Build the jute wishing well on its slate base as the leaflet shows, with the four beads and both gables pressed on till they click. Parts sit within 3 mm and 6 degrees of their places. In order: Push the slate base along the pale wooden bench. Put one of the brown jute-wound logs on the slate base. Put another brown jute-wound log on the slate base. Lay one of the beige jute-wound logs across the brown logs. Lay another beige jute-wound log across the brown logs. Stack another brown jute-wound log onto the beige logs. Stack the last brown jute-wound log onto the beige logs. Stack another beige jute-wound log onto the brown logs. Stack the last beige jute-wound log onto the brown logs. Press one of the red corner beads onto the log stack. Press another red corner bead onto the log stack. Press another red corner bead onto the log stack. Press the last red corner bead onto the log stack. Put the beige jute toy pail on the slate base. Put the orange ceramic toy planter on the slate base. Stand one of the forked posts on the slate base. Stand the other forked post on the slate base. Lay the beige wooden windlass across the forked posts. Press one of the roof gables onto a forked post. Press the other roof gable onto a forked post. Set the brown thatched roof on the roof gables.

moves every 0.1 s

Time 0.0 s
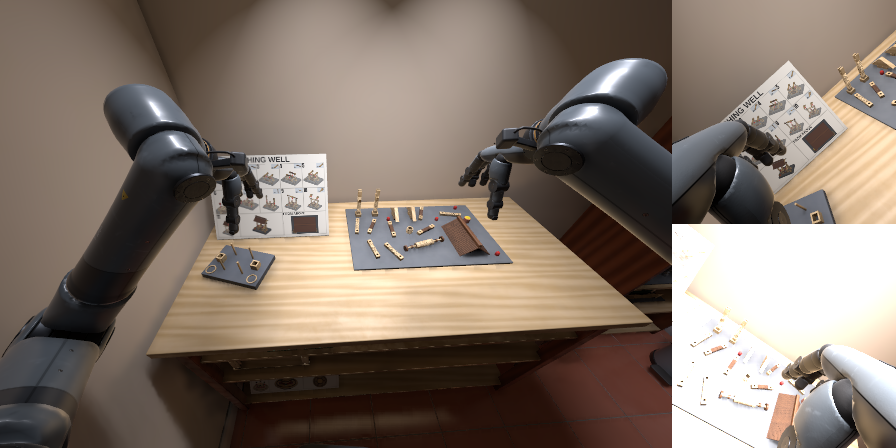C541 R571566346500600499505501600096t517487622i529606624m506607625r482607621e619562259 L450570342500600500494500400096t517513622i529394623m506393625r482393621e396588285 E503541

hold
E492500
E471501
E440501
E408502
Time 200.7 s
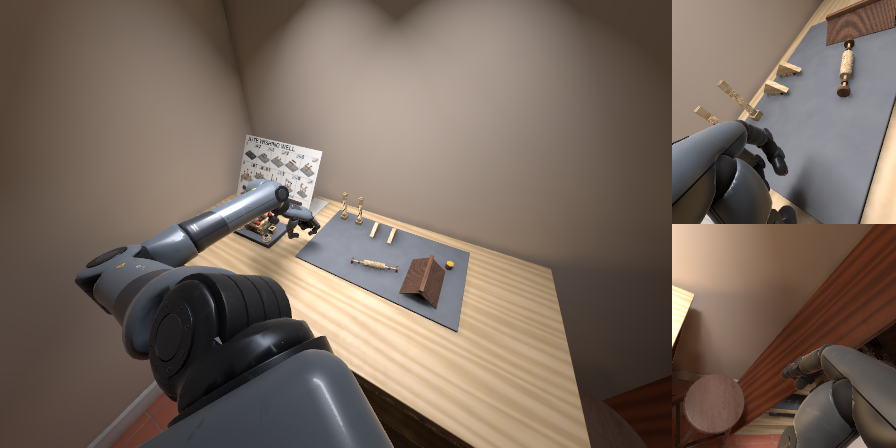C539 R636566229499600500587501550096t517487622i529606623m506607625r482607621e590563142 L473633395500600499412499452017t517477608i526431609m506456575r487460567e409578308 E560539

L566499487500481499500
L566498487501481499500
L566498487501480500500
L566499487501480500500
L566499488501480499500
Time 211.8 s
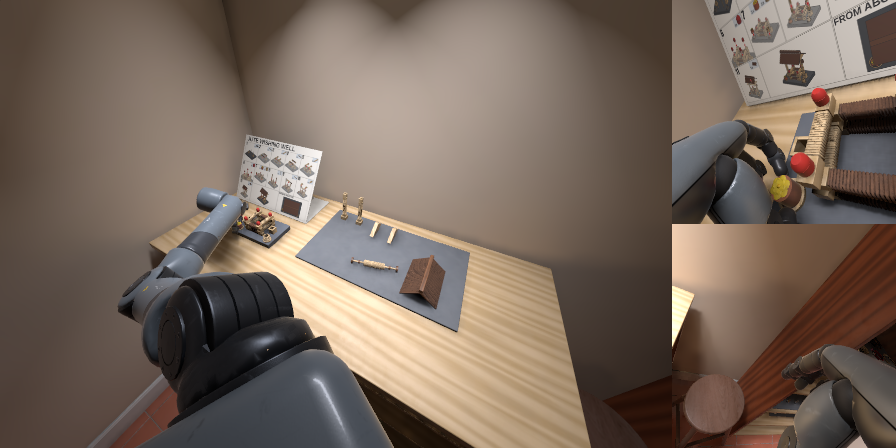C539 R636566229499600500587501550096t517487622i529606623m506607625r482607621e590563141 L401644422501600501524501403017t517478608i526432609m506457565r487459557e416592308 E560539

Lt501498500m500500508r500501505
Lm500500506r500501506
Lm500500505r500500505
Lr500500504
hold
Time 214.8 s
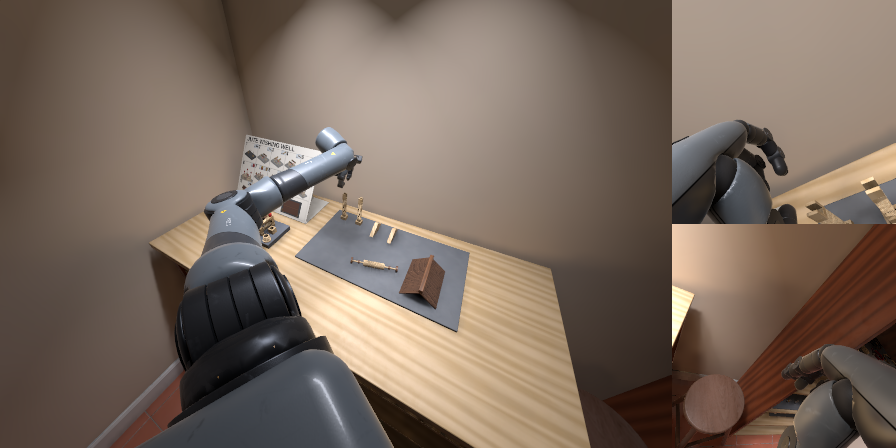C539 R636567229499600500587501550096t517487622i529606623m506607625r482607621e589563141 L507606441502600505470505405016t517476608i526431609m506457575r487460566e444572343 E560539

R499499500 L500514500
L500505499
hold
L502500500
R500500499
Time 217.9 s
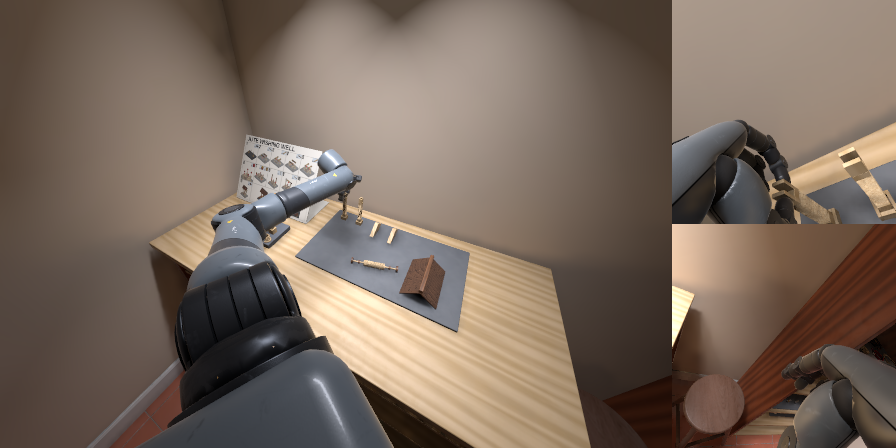C539 R636566229499600500587501550096t517487622i529606623m506607625r482607621e590563141 L507622441502600505472506404003t517469607i525444608m506457573r487460565e445579342 E560539

Lm500500497r500500497
Lt501493497i500507497m500500497r500500497
Lt501493498m500500497r500500497
Lm500500497r500500497
L500499500m500500497r500500497
L500494500
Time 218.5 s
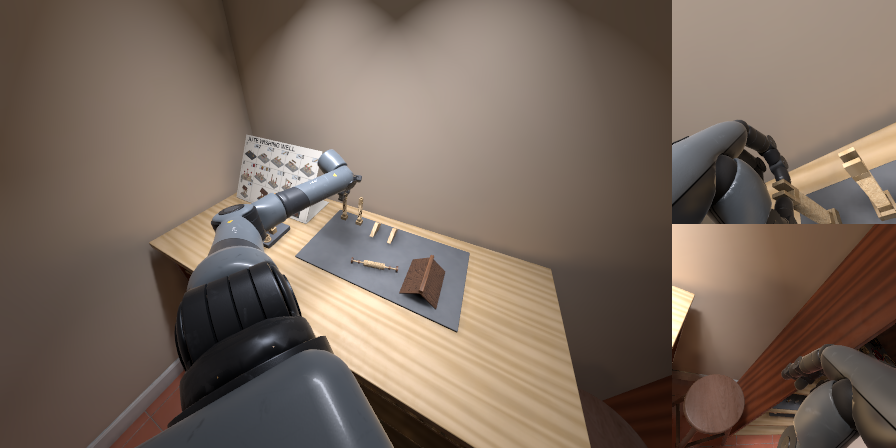C539 R636566229499600500587501550096t517487622i529606623m506607625r482607621e590563141 L507622441502600505472506404002t517469607i525444609m506457568r487460560e445579342 E560539

L500487500m500500497r500499497
L499483500
L496482499
L485481494m500499498r500499499
L471481489
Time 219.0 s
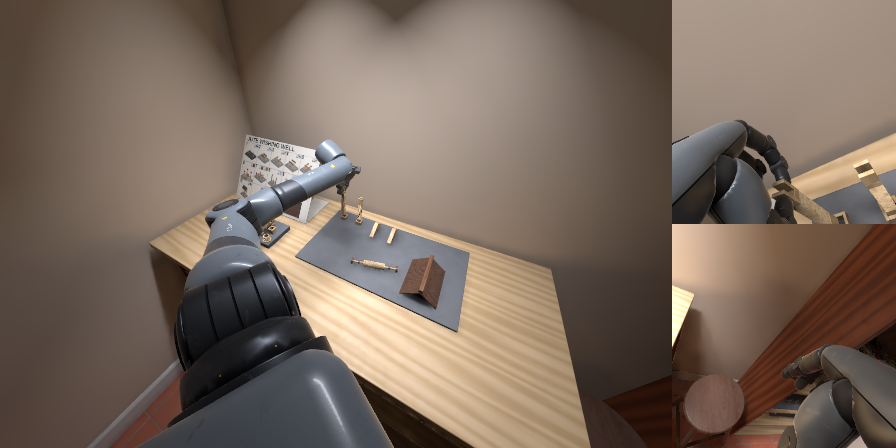C539 R636567229499600500587501550096t517487622i529606623m506607625r482607621e589563141 L504613440502600506472506404002t517469607i525444609m506456565r487459557e442576341 E560539

R499499500 L455487484
L444493480500499500500
R499500500 L439496478e461506468
L439496478e464506466
L440496477e469507466
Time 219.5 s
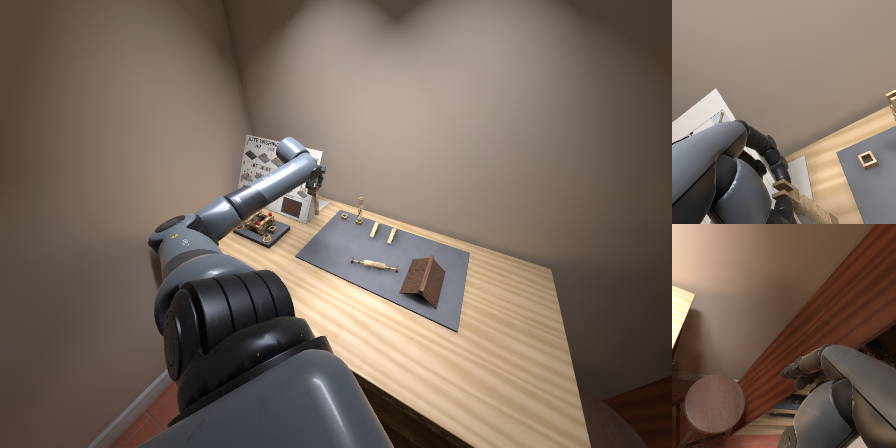C539 R636566229499600500587501550096t517487622i529606623m506607625r482607621e590563142 L479609431502600507473507404003t517469607i525444609m506456564r487458557e422577327 E560539

R501500499 L440496477499499500500e473508464
L439496477e477506466
L440496478e480504467
L445498479e484503471
L453502482499499500500e488503475
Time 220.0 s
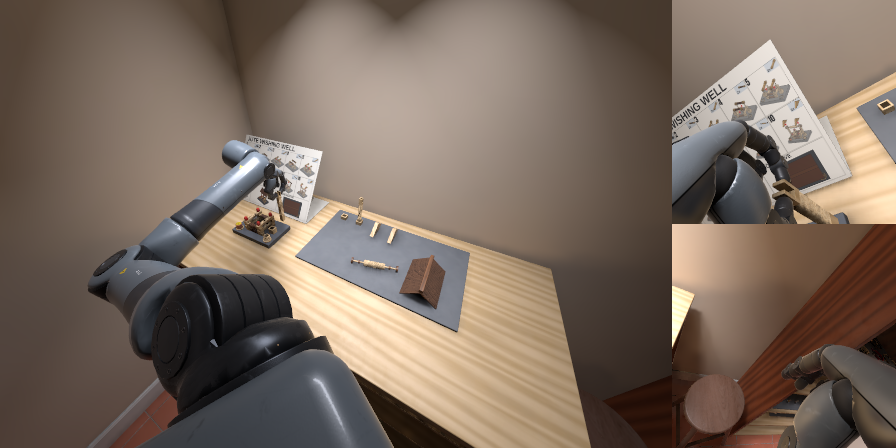C539 R636566229499600500587501550096t517487622i529606623m506607625r482607621e590563142 L447606420503600507474507404003t517469607i525444609m506456564r487458557e410580309 E560539

R500500500 L471510489
L488516496
L498513500
L501505500500500501500
hold
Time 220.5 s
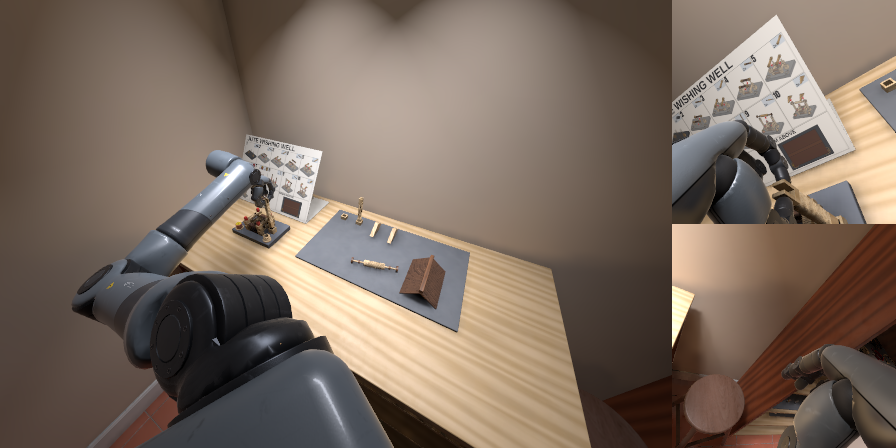C539 R636566229499600500587501550096t517487622i529606623m506607625r482607621e590563141 L437611416502600506475506403003t517469607i525444609m506456564r487458557e408582304 E560539

hold
hold
hold
R500500501 L498501501500498499500
R500500501 L498502501501497499500
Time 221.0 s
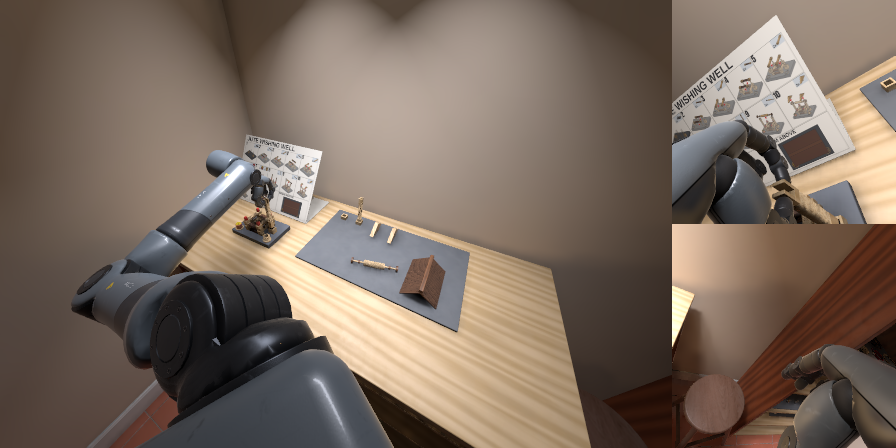C539 R636566229499600500587501550096t517487622i529606623m506607625r482607621e590563141 L436611416502600506476506403003t517469607i525444609m506456564r487458557e408582304 E560539

L499504500
L500506499
L499506499
L500505500
L500503500
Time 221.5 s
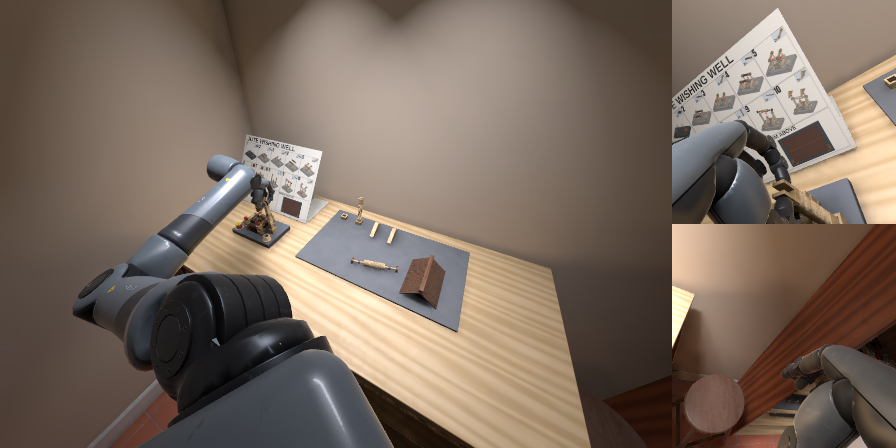C539 R636566229499600500587501550096t517487622i529606623m506607625r482607621e590563142 L436614416503600507477507403003t517469607i525444609m506456564r487458557e409584303 E560539

L500501500
R500500499 L501500500
hold
L500500500
L500504500
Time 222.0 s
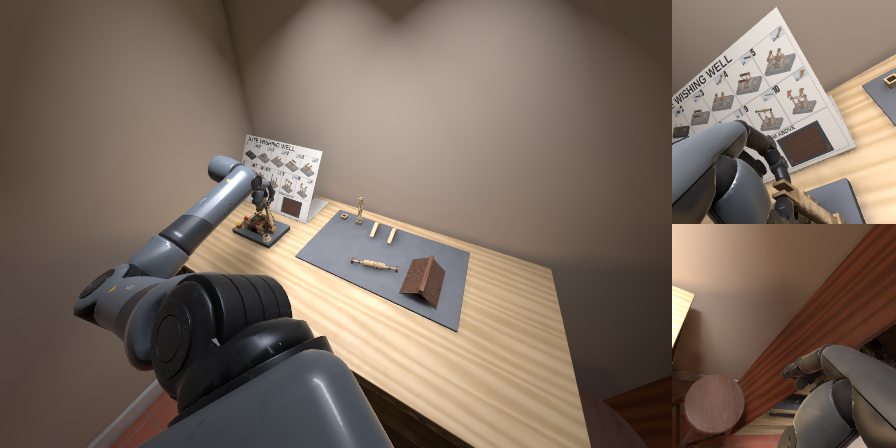C539 R636566229499600500587501550096t517487622i529606623m506607625r482607621e590563142 L436614416503600507477507403003t517469607i525444609m506456564r487458557e409584303 E560539

L500509500
L500510500
L500508500
L500504500
hold
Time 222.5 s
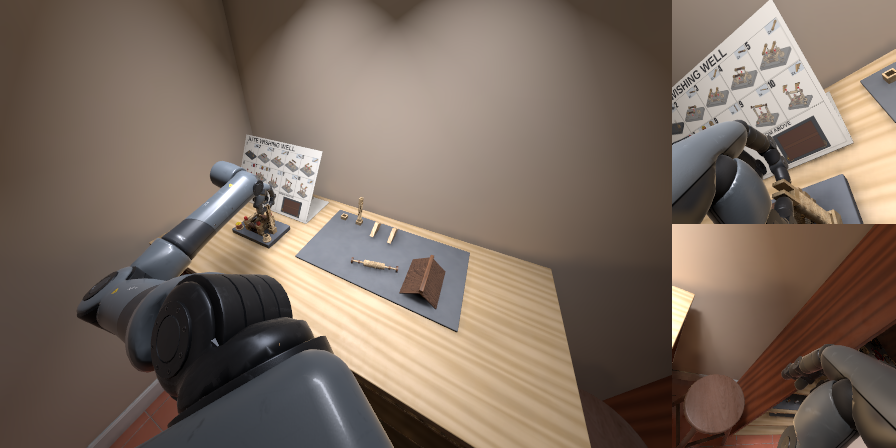C539 R636566229499600500587501550096t517487622i529606623m506607625r482607621e590563142 L436618416503600507477507403003t517469607i525444609m506456564r487458557e409585303 E560539

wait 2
Lt502495498i500505497r500499500
Lt501498499i500502499r500499500
Lt500501500i500499500r500501500
Lt500501500r500501500
Lt500502500i500498500
Lt500503500i500497500
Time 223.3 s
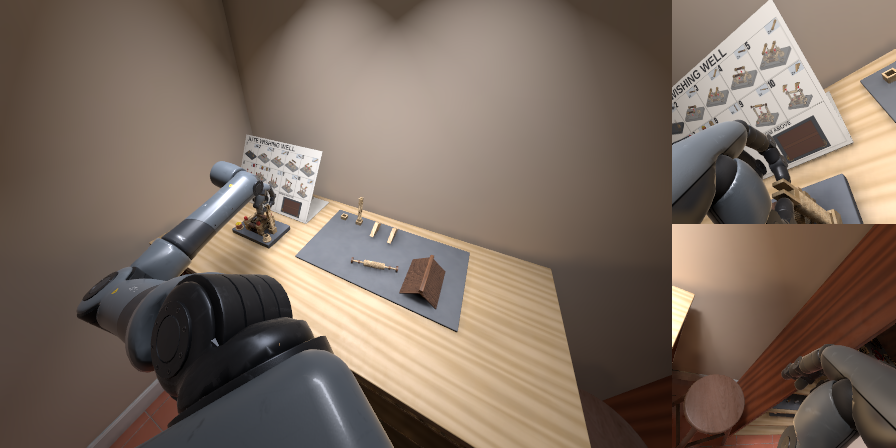C539 R636566229499600500587501550096t517487622i529606623m506607625r482607621e590563142 L436618416503600507477507403005t517470607i525442609m506456564r487458557e409585302 E560539

Lt500506500i501492500m500500502r500500502
Li501492500m500501506r500501505
Lt500502500m500501507r500500506
Lt500499500m500501507r500501506
Lm500500505r500501505
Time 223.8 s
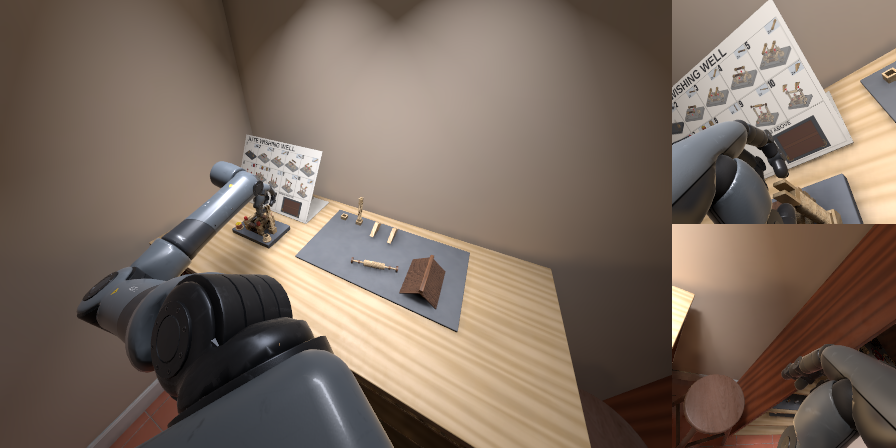C539 R636566229499600500587501550096t517487622i529606623m506607625r482607621e590563142 L436618416503600507477507403014t517475607i526434609m506457571r487459563e409585302 E560539

Lr500501504
Lm500499502
hold
hold
L500493499
L501484500
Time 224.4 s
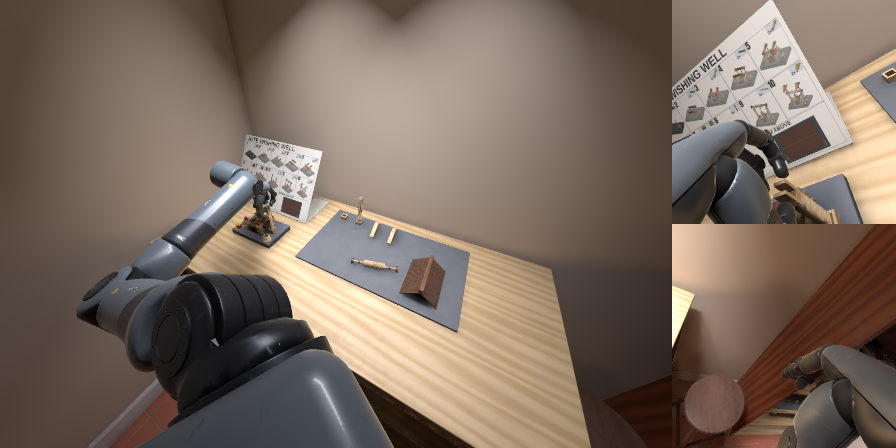C539 R636566229499600500587501550096t517487622i529606623m506607625r482607621e590563141 L436617416503600507477507403013t517474607i526434609m506456574r487460566e409585302 E560539

L506475501
L515471503
L534478507e504490517
L553488511500501500500e509492524
L563497512500502500500e514494529
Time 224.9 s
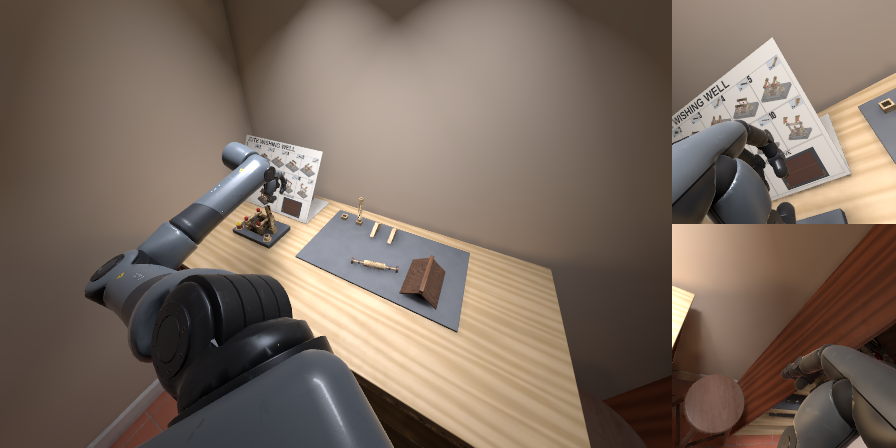C539 R636566229499600500587500550096t517487622i529606623m506607625r482607621e590563142 L450606418503600507477507403013t517474607i526434609m506456574r487460566e411581310 E560539

L564500513500502500500
L564500513
L564500513500501500500
L564501513
R500500501 L563501513500501500500e529487533
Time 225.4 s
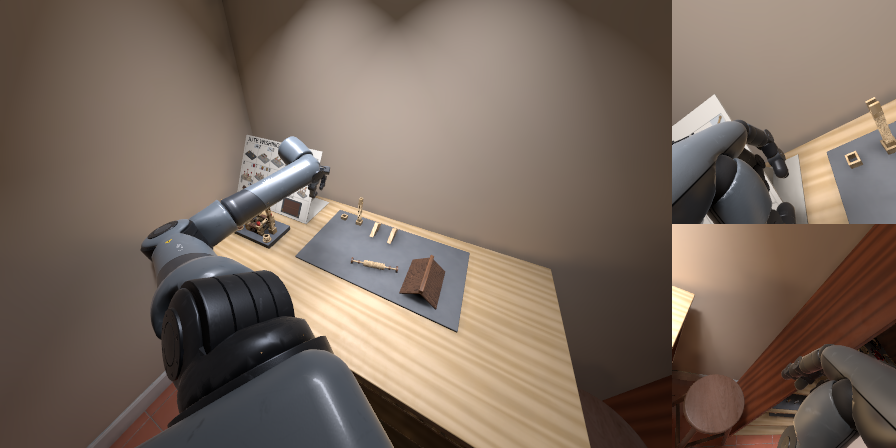C539 R636567229499600500587501550096t517487622i529606623m506607625r482607621e590563141 L485607425502600506474506404013t517474607i526434609m506456574r487460566e423577328 E560539

L564501513e532483533
R500500500 L563501513500502499500
L558501512
L551501511
L535507507501501500500
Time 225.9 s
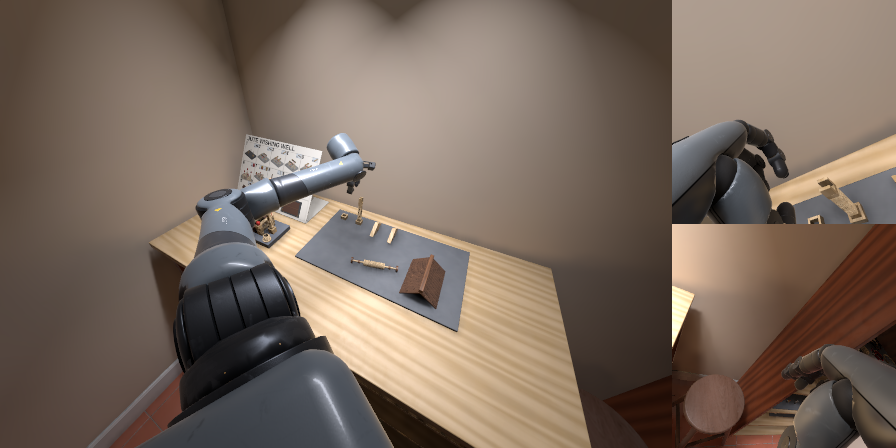C539 R636566229499600500587501550096t517487622i529606623m506607625r482607621e590563142 L517607431502600505473505404013t517474607i526434609m506456574r487460566e443570343 E560539

L519513503
L507511500
hold
L500501500
hold
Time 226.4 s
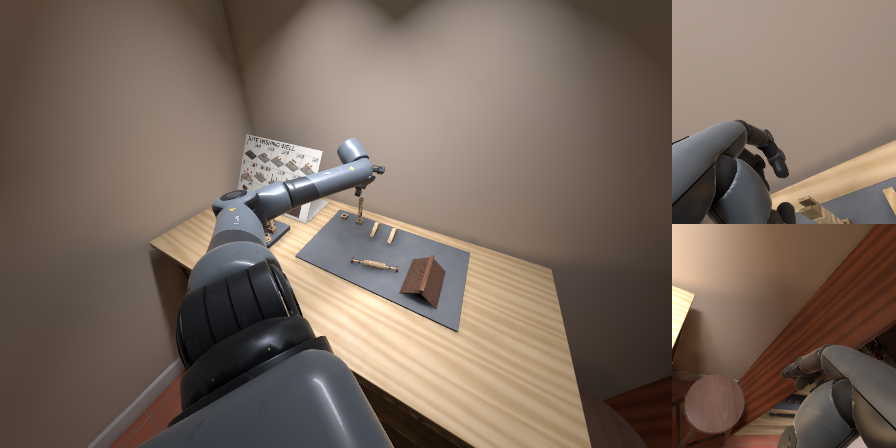C539 R636566229499600500587501550096t517487622i529606623m506607625r482607621e590563142 L522610432502600506472506404013t517474607i526434609m506456574r487460566e447572345 E560539

R501500499 L502501499
L502508499
L501515500499500499500
L500519500
L500519500
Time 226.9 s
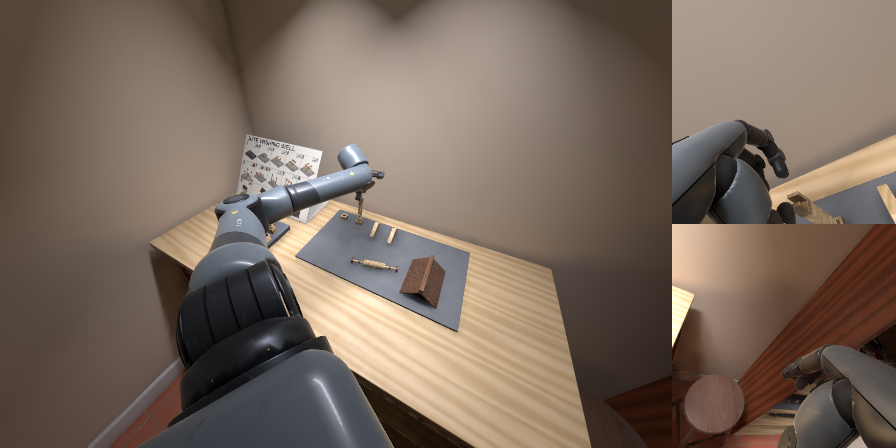C539 R636566229499600500587501550096t517487622i529606623m506607625r482607621e590563142 L523615432503600505472506404013t517474607i526434609m506456574r487460566e448575344 E560539

L500518500
L499513500
L500507499
hold
hold
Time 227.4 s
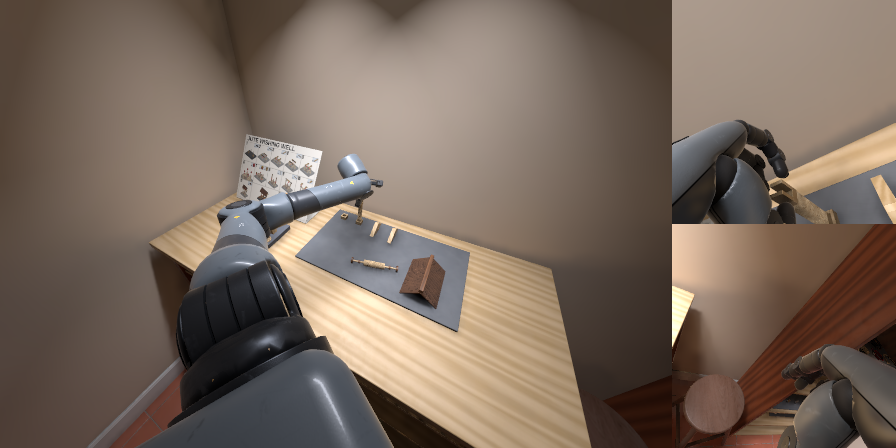C539 R636566229499600500587501550096t517487622i529606623m506607625r482607621e590563142 L523622432503600505472506404013t517474607i526434609m506456574r487460566e448577343 E560539

hold
Lt500495500i499505500
hold
Li499505500
Li499505500
Lt500499500i499505500
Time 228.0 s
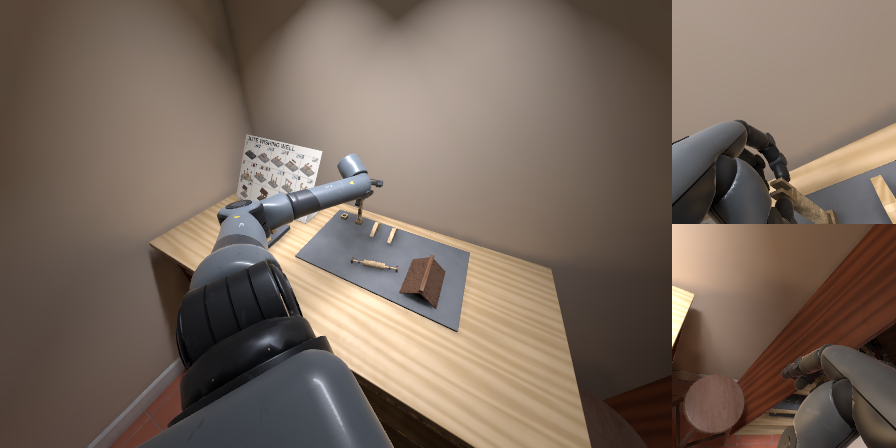C539 R636566229499600500587501550096t517487622i529606623m506607625r482607621e590563142 L523621432503600505472506404005t517469607i525439609m506456574r487460566e448577344 E560539

Lt500499500i499505500
Lt501500500
Lt501499499i500502498
Lt501496498i500504497m500500497r500500497
Lt501494497i500505496
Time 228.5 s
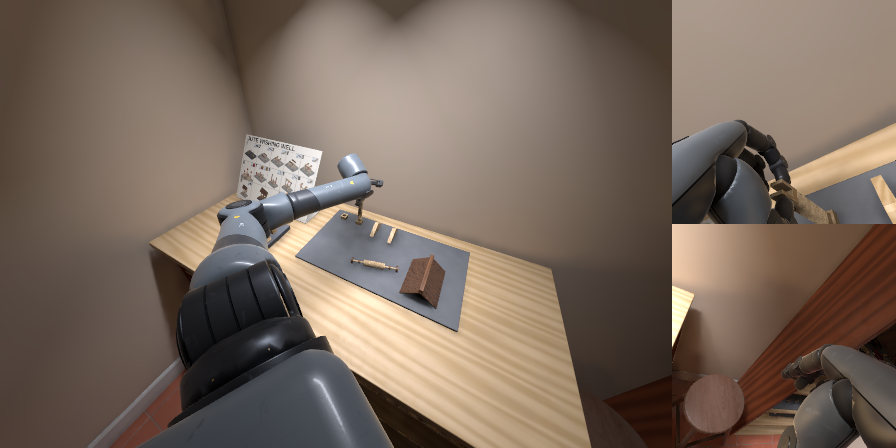C539 R636566229499600500587501550096t517487622i529606623m506607625r482607621e590563142 L523621432503600505472506404003t517469607i525443608m506456573r487460565e448577344 E560539

Lm500500497r500500497
Lt501493498i500507497m500500497r500500497
Lm500500497r500500497
Lm500500497r500500497
Lm500500497r500500497
